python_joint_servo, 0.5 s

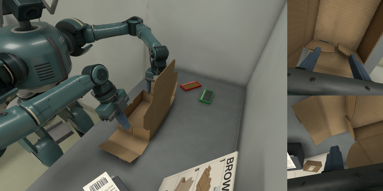R joints 95 36 -88 114 -109 84 -95, 480 -97 138, 42 5 -90, 9 99 10, 0. L joints 98 42 -101 93 -84 84 -42, 498 205 81, 1 0 -100, -100 4 -1, 70. Torso joints 333. Base. Camera 682 -477 596, -28 75 -60, 93 37 3
right.servo_j([1.651, 0.631, -1.540, 1.987, -1.895, 1.472, -1.654])
right.gripper.move(0.000)
left.servo_j([1.711, 0.733, -1.768, 1.622, -1.475, 1.458, -0.734])
left.gripper.move(0.070)
torso.move(0.333)
base.move(0.000, 0.000, 0.000)

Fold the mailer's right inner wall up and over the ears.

right.servo_j([1.572, 0.904, -1.685, 2.170, -2.141, 1.357, -1.683])
left.servo_j([1.691, 0.729, -1.778, 1.614, -1.482, 1.438, -0.739])
torso.move(0.329)
